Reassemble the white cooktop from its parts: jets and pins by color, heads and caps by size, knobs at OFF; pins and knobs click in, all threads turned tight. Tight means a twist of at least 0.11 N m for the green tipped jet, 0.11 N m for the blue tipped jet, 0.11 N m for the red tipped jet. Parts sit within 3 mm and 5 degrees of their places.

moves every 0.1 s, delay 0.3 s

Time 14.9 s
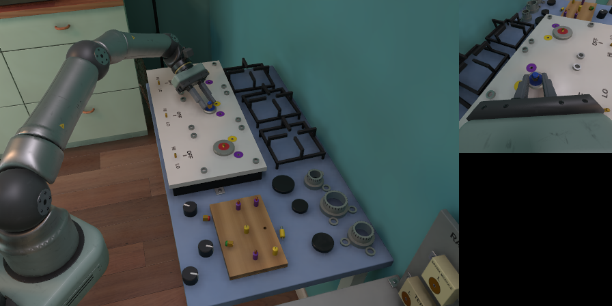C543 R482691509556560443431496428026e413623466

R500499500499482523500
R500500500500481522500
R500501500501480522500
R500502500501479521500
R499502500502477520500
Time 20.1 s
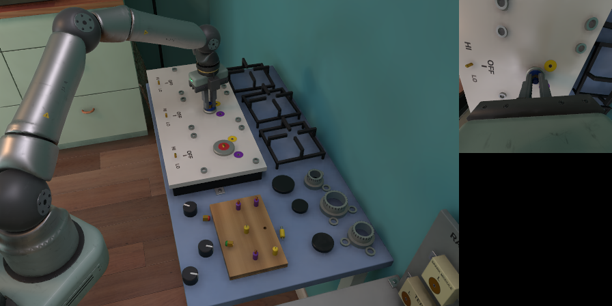C543 R482692509500600500595500531013e414602459

R500500500500552500500
R500500500500552500500
R500500500499548500500
R500500500500530500500
hold
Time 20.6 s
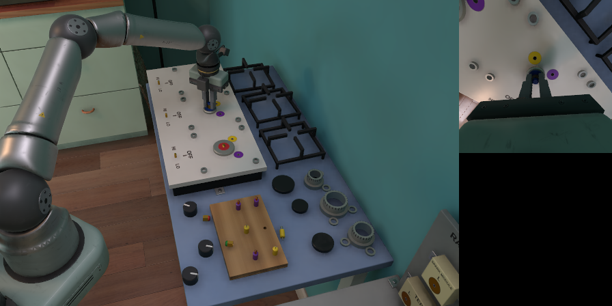C543 R483692509500600500577500437013e410608462

hold
hold
R500500501500500500510
R500500501500500500508
hold
R500500499
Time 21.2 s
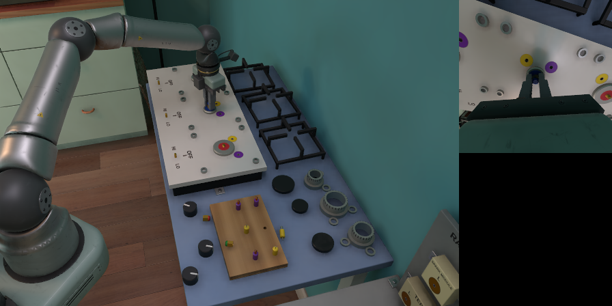C543 R483692509500600500558500419013e409609463

R500500499500488500500e499500500
R500500500500465500500
R500500500500450500500
R500500500500447500500
R499500500500446500500e506492496
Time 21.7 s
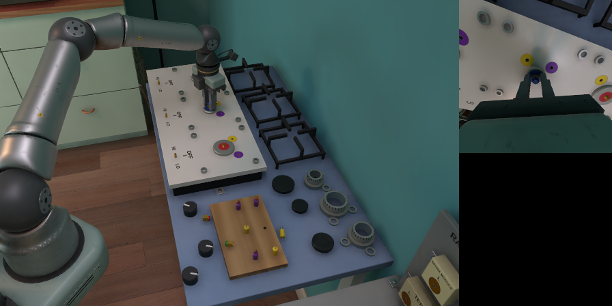C543 R482692509500600500570500429021e409608462

R500500500500446500500
R500500500500446500500
R501500500500446500500
R500500500500446500500
R500499500500446500500
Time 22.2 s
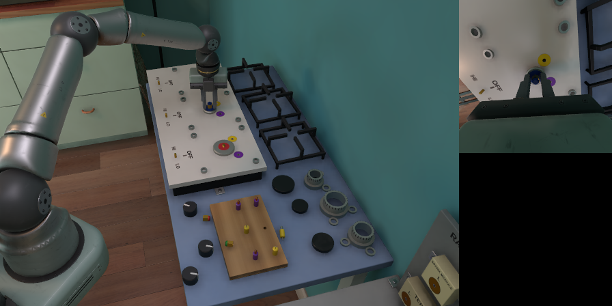C543 R482692509500600500594500534021e414603459

R500500500500446500500e508492494
R500500500500446500500
R500500500500446500500
R500500500500446500500
R500500500500446500500
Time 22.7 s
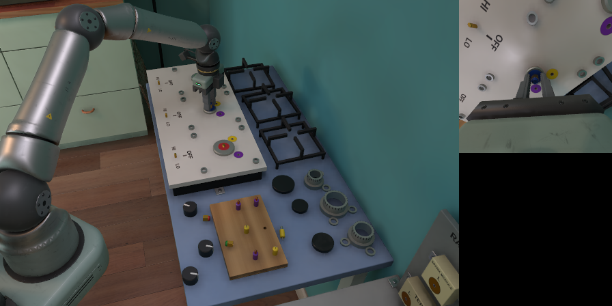C543 R482692509500600500528500596021e419598456

R500500500500446500500e511494493
R500500499500446500500
R500500500500446500500
R501499500500447500500
R500500500500447500500
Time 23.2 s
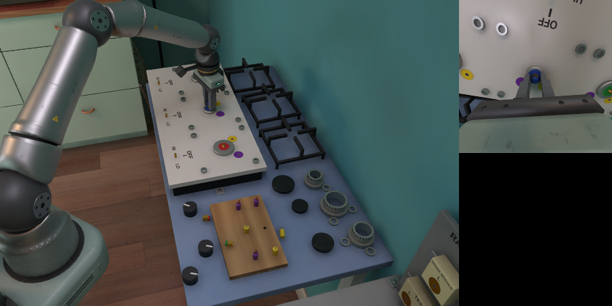C543 R482692509500600500423500564021e426593451

R500500500500446500500e511497493
R500500500500446500500
R499500500500446500500
R500500499500446500500
R500501500500446500500
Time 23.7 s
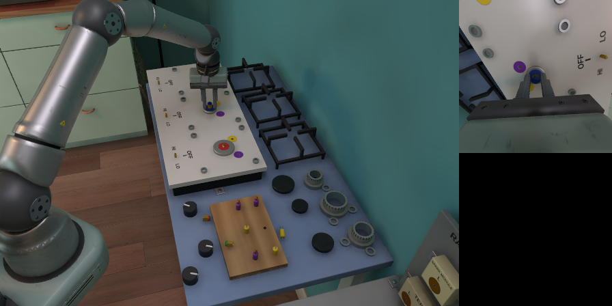C543 R482692509500600500406500466021e433591446

R500501500500446500500
R500500500500446500500e511500494
R500499500500446500500
R500500500500446500500
R501500499500446500500
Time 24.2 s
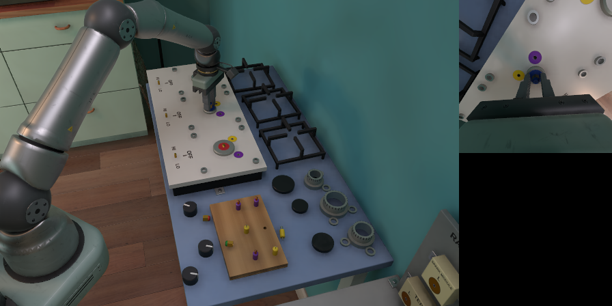C543 R482692509500600500472500404021e440590442

R500500500500459500500
R500500500500481500500
R500500500
hold
hold
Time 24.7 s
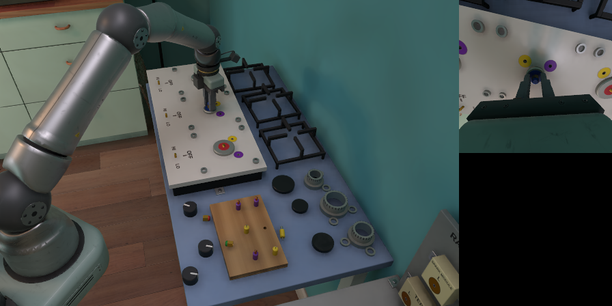C543 R482692509500600500557500418021e446591438

R500500500500500500479
hold
hold
hold
R500501500500513500500
R500501500500535500500
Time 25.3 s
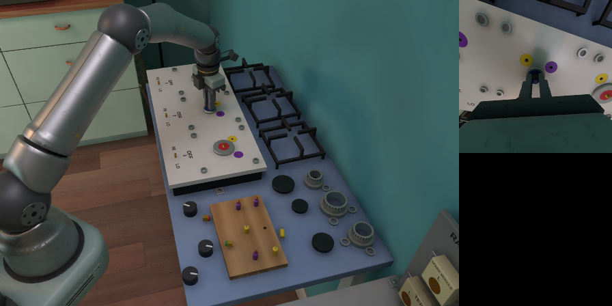C543 R482692509500600500558500419013e446591438

R500501500500549500500
R500500500500553500500
R500500500500554500500e484500510
R500500500500554500500
R500500501500554500500
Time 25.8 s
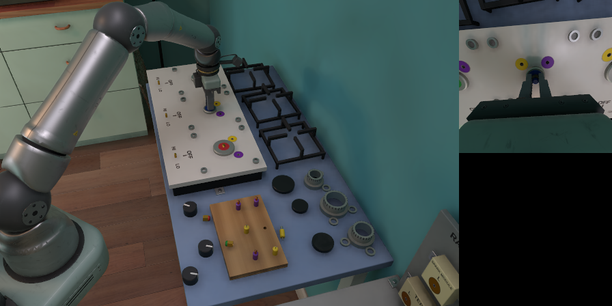C543 R482692509500600500506500400013e442590441

R500500501500554500500
R500500501500554500500
R500500501500554500500
R500500501500554500500
R500500501500554500500e485505510
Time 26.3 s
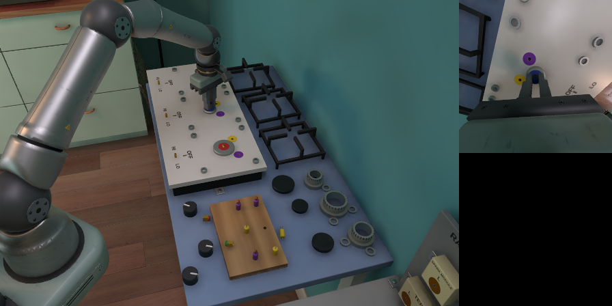C543 R482692509500600500411500454013e434591446

R500500501500554500500
R500500501500553500500
R500500501500554500500
R500500501500554500500
R500500501500554500500
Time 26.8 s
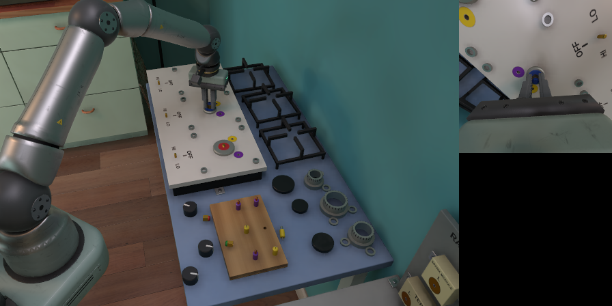C543 R482692509500600500416500554013e427593450

R500500501500554500500e487508509
R500500501500554500500
R500499501500554500500
R500499501500553500500
R500499501500554500500
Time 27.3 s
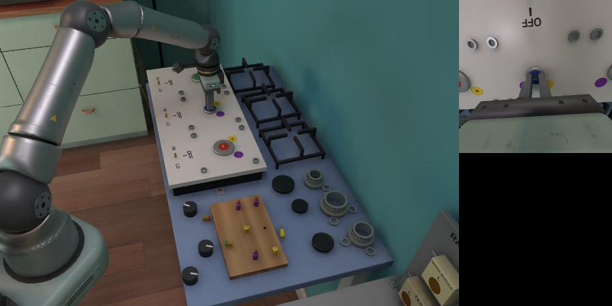C543 R482692509500600500505500600013e420597455

R500499501500554500500e489511508
R500499501500554500500
R500499501500554500500
R500499501500554500500
R500499501500554500500e491511506
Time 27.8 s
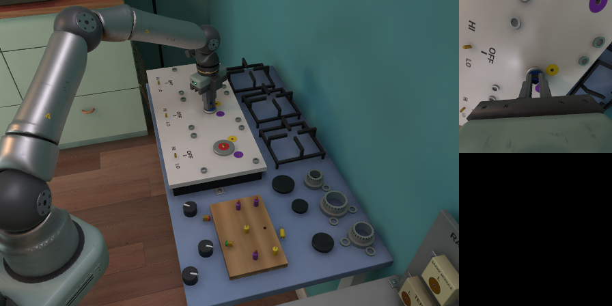C543 R482692509500600500584500555013e414602459

R500499501500554500500
R500499501500554500500
R500499501500553500500
R500499501500541500500e494509504
R500499501501519500500
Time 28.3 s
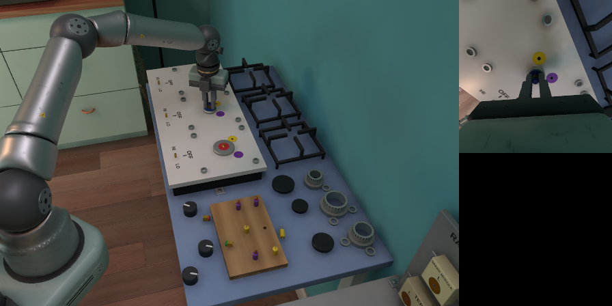C543 R482692509500600500584500446013e410608462

R500499501501505500500
hold
hold
R500499501500499500510
R500499501500499500508
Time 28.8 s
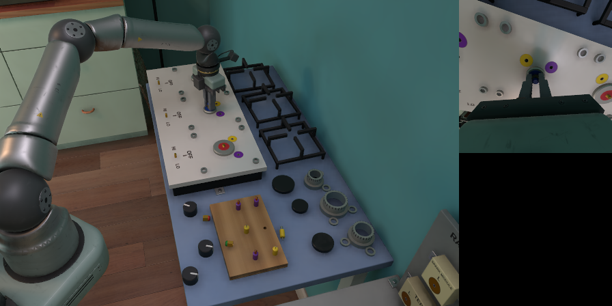C543 R483692509500600500558500418013e408610463

hold
R500500499
R500500499500487500500
R500500500500465500500
R500500500500451500500
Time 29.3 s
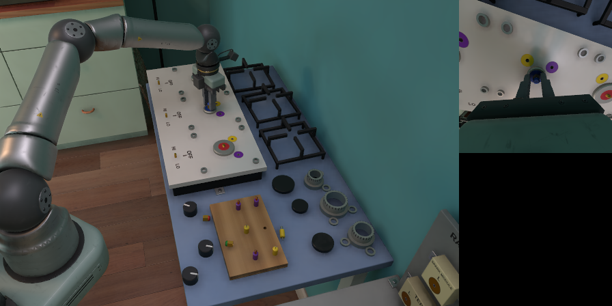C543 R482692509500600500558500419021e408610463

R501500500500447500500e507491495
R500500500500446500500
R500500500500446500500
R500500499500446501500
R500500500500446501500e508491494
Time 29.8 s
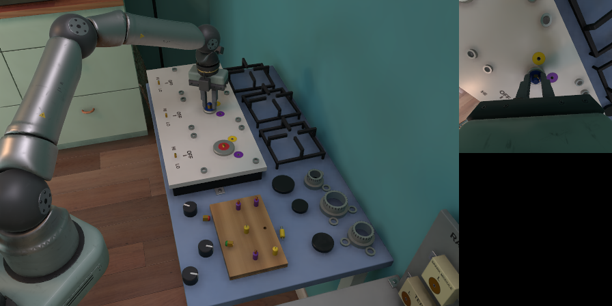C543 R482692510500600500600500493021e412605461

R500500500500446500500
R499500500500446500500
R500500499500446500500
R501500500500446500500e509493494
R500500500500446500500
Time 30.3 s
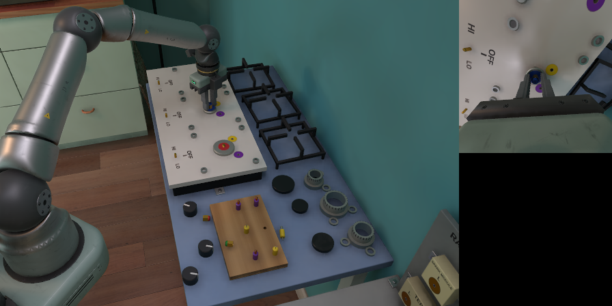C543 R482692509500600500556500583021e417599457

R500500500500446500500
R500500499500446500500
R500500500500446501500
R500500500500446501500
R500500500500446500500e510495494
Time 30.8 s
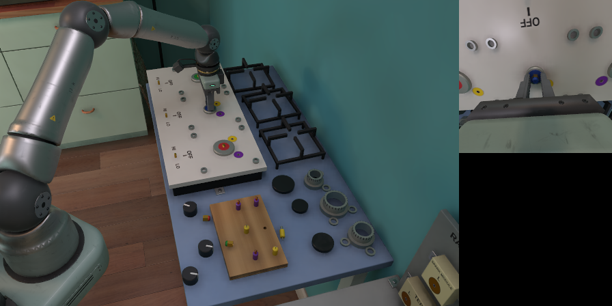C543 R482692509500600500456500590021e423595453

R500499501500446500500
R500500500500446500500
R501500500500446500500
R500500500500446500500
R499500500501447500500
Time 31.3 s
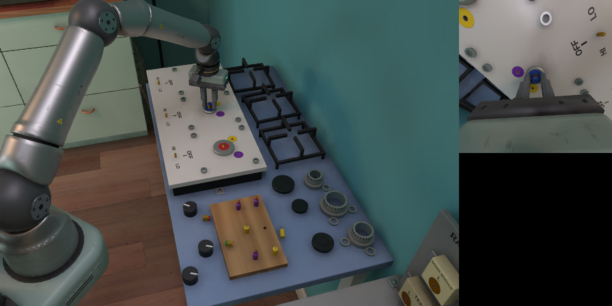C543 R483692509500600500400500496021e430592448

R500500500500447500500e510497492
R500500500500446500500
R500501500500446500500
R501500499500446500500
R500500500500446500500
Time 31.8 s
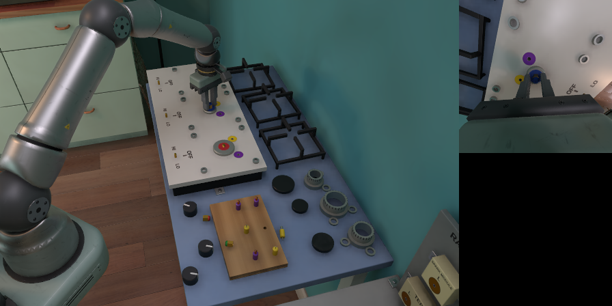C543 R482692510500600500444500417021e437590444

R500500500500446500500e511501493
R499500500500446500500
R499500500500459500500
R501500500500481500500
R500500500
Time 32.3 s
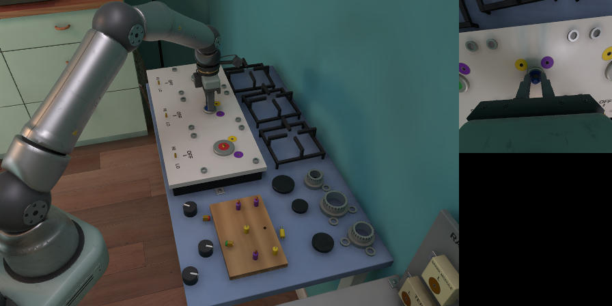C543 R482692509500600500544500410021e444591439

hold
hold
R500500500500500501479
hold
hold
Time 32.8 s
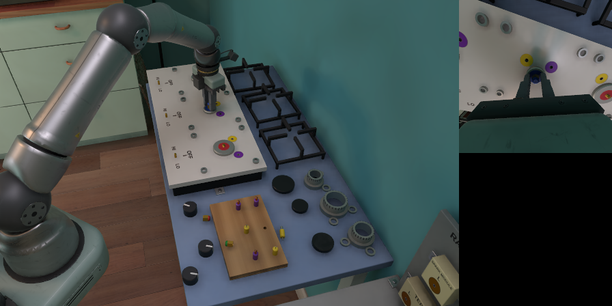C543 R482692509500600500558500419020e446591438

hold
R500500500500512500500
R500500500500533500500
R500500500500546500500
R500500500500550500500
R500500500500551500500
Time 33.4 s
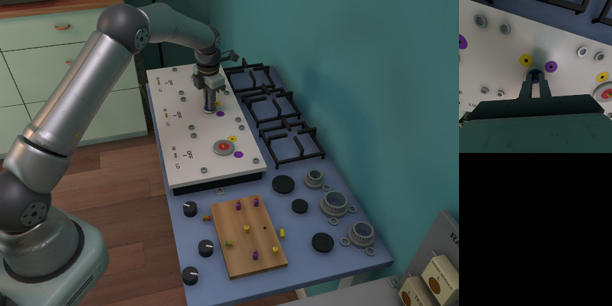C543 R482692509500600500546500411013e444591439

R500500500500551500500e485500510
R500500501500550500500
R500500501500550500500
R500500501500550500500
R500500501500551500500
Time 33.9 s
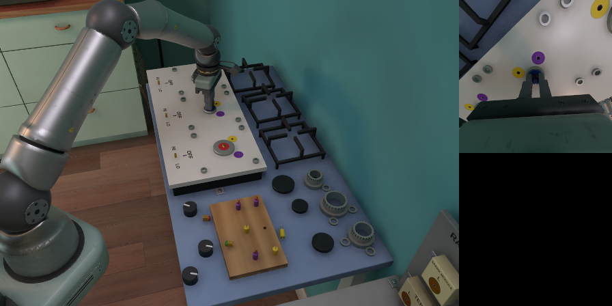C543 R482692509500600500452500412013e437590444

R500500501500551500500
R500500501500550500500
R500500501500550500500e486505509
R500500501500550500500
R500500501500551500500
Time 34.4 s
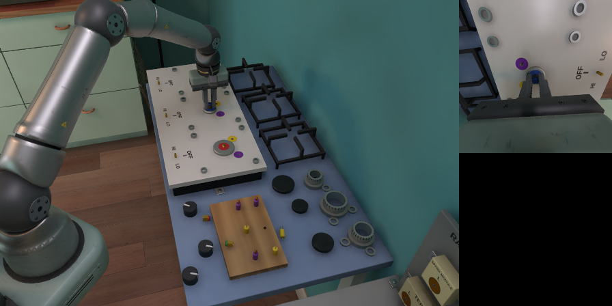C543 R482692509500600500400500491013e431592448

R500500501500551500500
R500500501500550500500
R500499501500550500500
R500499501500551500500e488508509
R500499501500551500500
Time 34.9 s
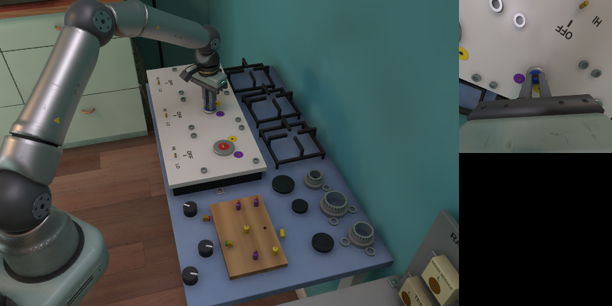C543 R482692509500600500437500578013e424594452

R500499501500550500500
R500499501500550500500
R500499501500550500500
R500499501500551500500e490510507
R500499501500551500500
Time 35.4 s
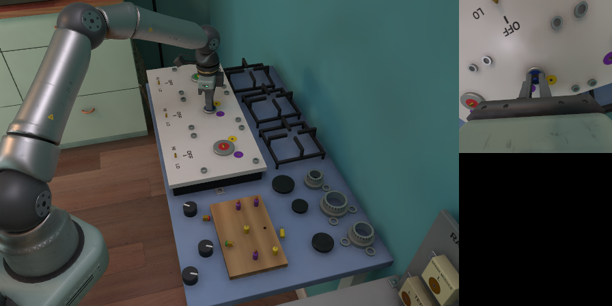C543 R482692509500600500539500592013e418599456

R500499501500550500500
R500499501500550500500
R500499501500551500500e491510506
R500499501501551500500
R500499501501550500500
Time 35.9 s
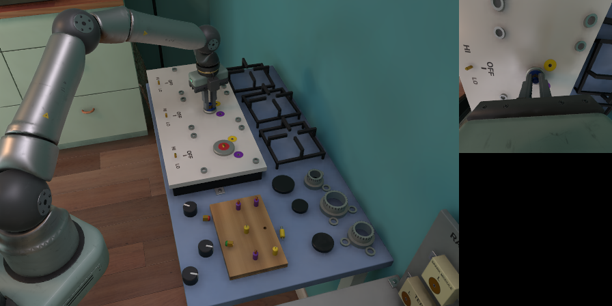C543 R482692509500600500596500529013e413604460

R500499501500550500500
R500499501500551500500e493511505
R500499501500539500500
R500499501500518500500
hold
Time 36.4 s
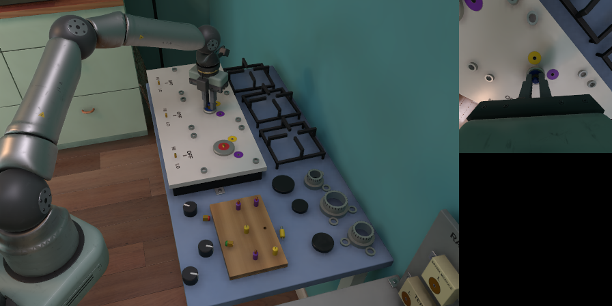C543 R482692509500600500577500436013e409609463

hold
R500499501501500500510
hold
R500499500
hold
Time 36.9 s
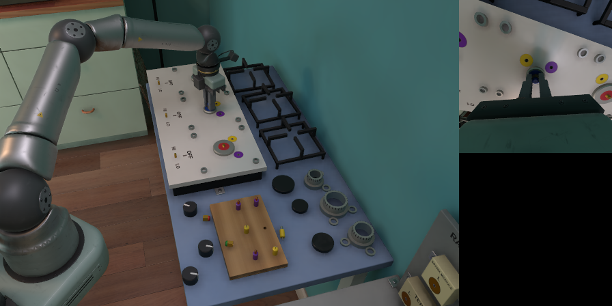C543 R482692509500600500558500419013e408610463

R500499499
R500491499
R500482499
R501474496500498500500
R501471491500495500503
R502476482500490500500
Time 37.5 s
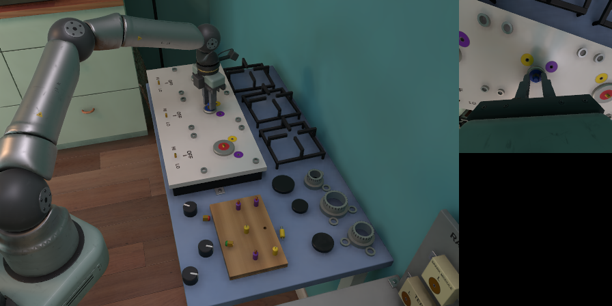C543 R482689509500600500558500419023e408607462

R504485473499484500500
R505496464499479500500e495481490
R506504456500475500500e497480489
R507508451500472500500e501478486
R508510449500471500500
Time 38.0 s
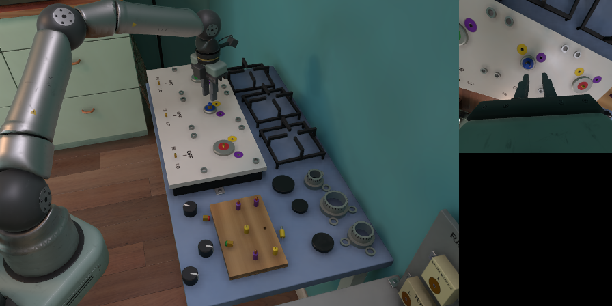C543 R484678499500600500573500432026e406596457

R507511449500470500500
R507510449499470500500
R507510449499470500500
R507511450500470500500
R508511449500471500500
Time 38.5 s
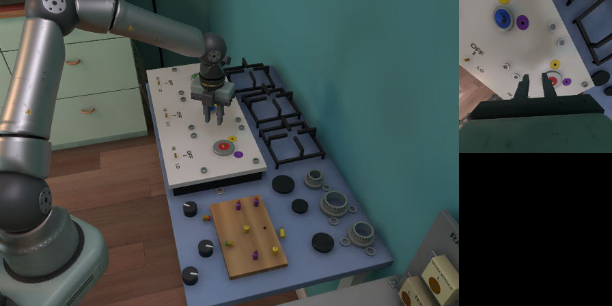C543 R487683472500600501598500480026e410584448

R508510449500471500500
R507510449500470500500
R507510449500470500500e523489479
R507511449499470500500e524491479
R507511450499470500500e526491475
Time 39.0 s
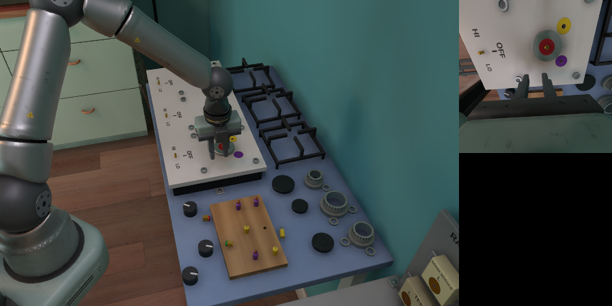C543 R491689443500600501593500537026e422573435

R507510449500471500500e527492472
R507510449500471500500
R507510451500471500500
R507510453500472500500
R506508460500477500500
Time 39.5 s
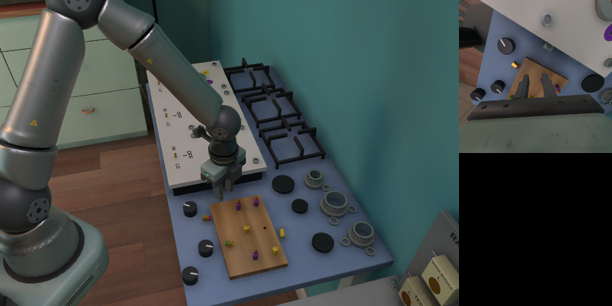C543 R495695414500600500558500581026e437569420

R504506469499482500500
R503505479499487500500
R502503488500493500500
R501501494500497500500
hold
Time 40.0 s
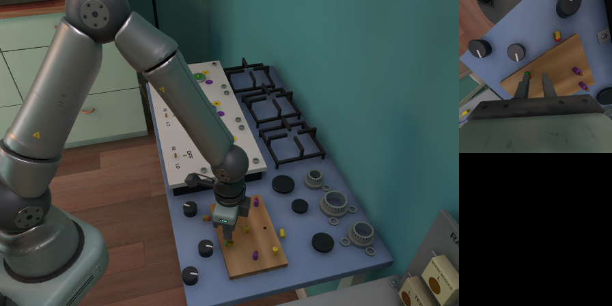C543 R498699392500600500518500598026e447568408

hold
R500506500
R499512500
R500513500
R500510500
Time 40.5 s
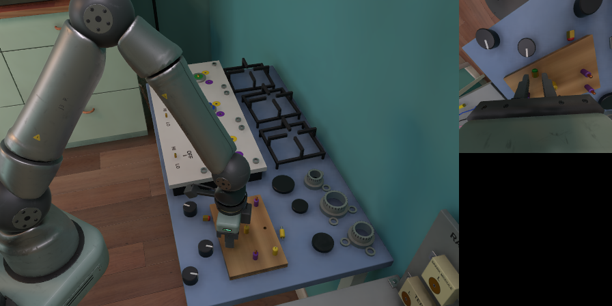C543 R498700390500600500513500599026e449568406

R500506499
hold
hold
R500500501500500500474
hold
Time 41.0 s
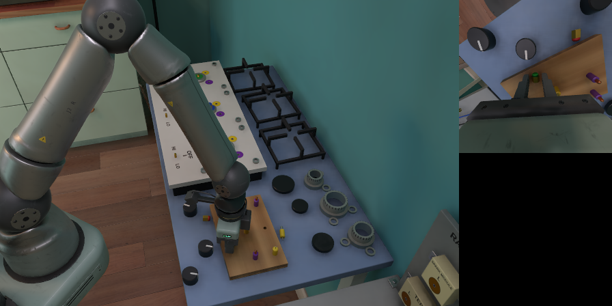C543 R498705390500600500513500599026e452571406

hold
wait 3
R500497500
R500493502500498500500
R502492512500490500500
R503495522500482500500
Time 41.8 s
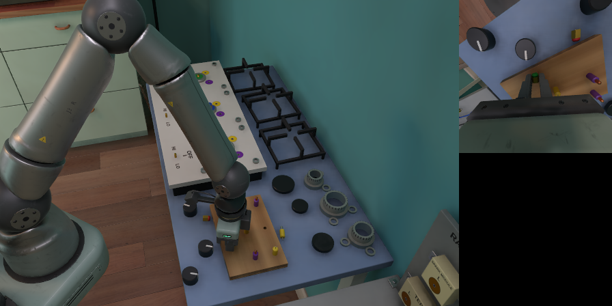C543 R498705390500600500513500599015e452571407

R503499521500483500500
R502502514500488500500
R501503506500494500500
R501501502
hold
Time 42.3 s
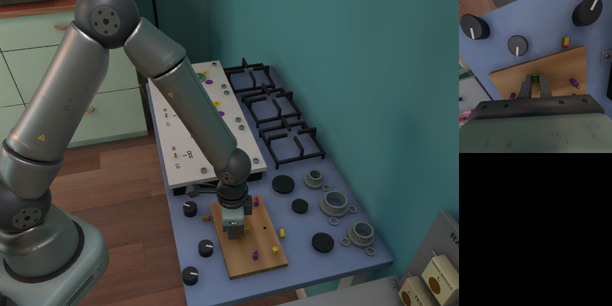C543 R499703398500600500491500600015e449570409

hold
R500503499
R500505499
R500505500
R500504500
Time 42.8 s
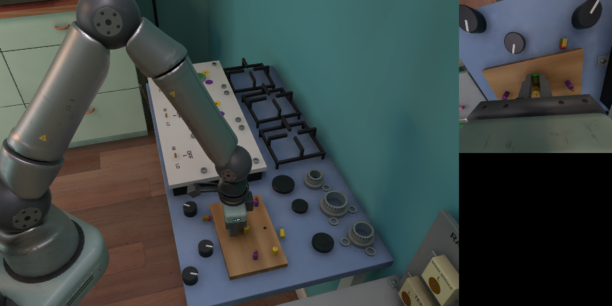C543 R500704399500600500488500599015e450570409

hold
hold
hold
R499500501500500500511
hold
R500500500
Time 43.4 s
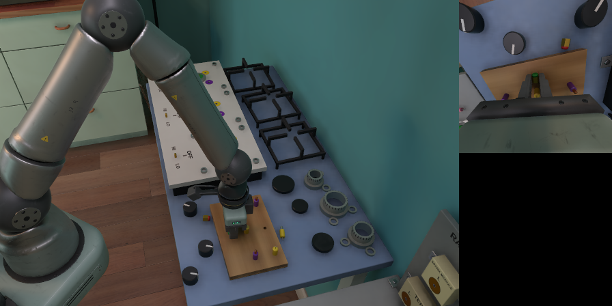C543 R500705399500600500488500599015e451571409

hold
R500497500501500496500
R500492501502500489500
R500490500502500486503
R500493499501500487500
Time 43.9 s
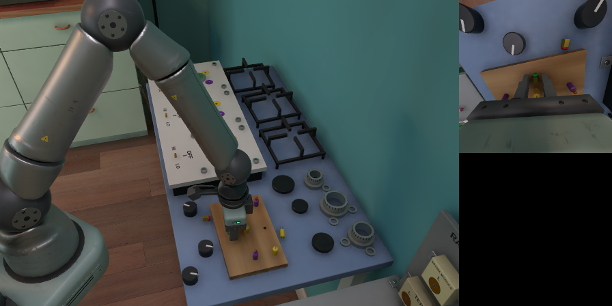C543 R500705399502600500488500599026e450570408

R501496500501499489500
R500497500502499489500
R500497499502500489500
R499496498501501489500
R500495500501500488500
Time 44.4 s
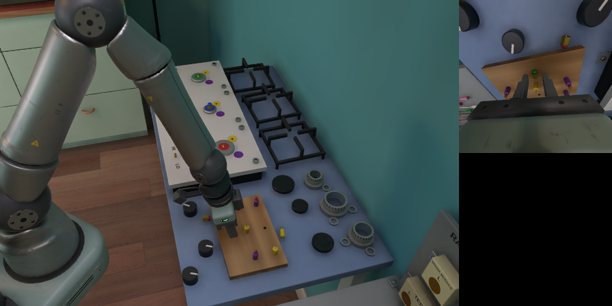C543 R500702399526596503487500599029e446563395

R501495500502499487500
R501496501502500489500
R500497502502500493500
hold
hold
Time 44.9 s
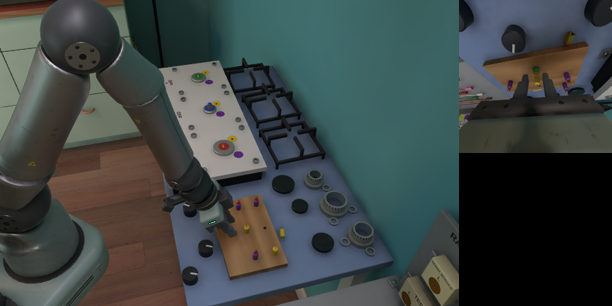C543 R500699398547588505488501599029e449562376

hold
R500506501
R500512501500501499500
R501513500
R500510499500500500500
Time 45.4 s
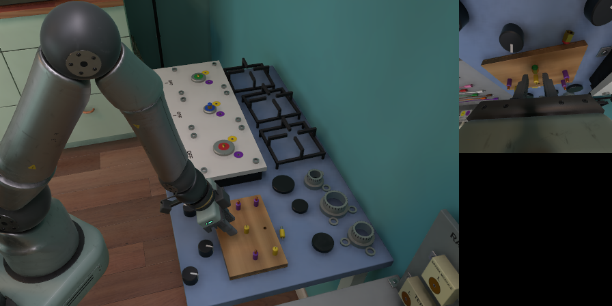C543 R500700399549587506487500599029e451563375

R500506500
hold
hold
R500500499500500500471
hold
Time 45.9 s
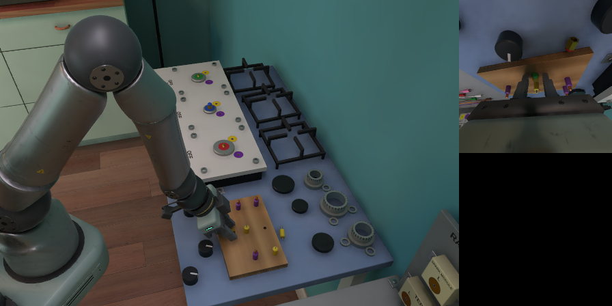C543 R500704399550587506488500599029e456567374

hold
hold
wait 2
R500496500
R499492503499498500500
R496486517496489499500
